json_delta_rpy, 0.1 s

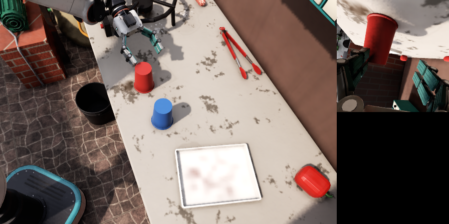R 660 -400 99, -45 -79 -42, 87 -50 0, 98. Camera 132 -673 770, 46 15 -88, 40 -92 5

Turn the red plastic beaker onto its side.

{"arm": {"position": {"x": -4.1, "y": 5.7, "z": -0.9}}}
